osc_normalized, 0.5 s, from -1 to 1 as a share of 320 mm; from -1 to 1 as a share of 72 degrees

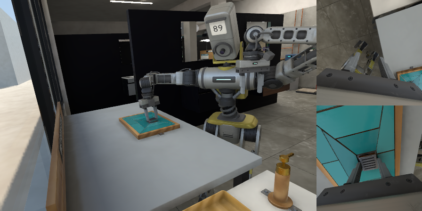R 290 -362 42, -2 8 -100, -88 47 6, 45. L 300 160 225, 0 0 -100, 52 -85 0, 55. Base. Camera 1110 275 386, -79 -56 -25, -56 82 -8

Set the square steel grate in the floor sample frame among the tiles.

[0.004, -0.012, -0.010, 0.000, 0.000, 0.000, 0.34, 0.000, 0.000, 0.000, 0.000, 0.000, 0.000, 0.00, 0.000, 0.000, 0.000]
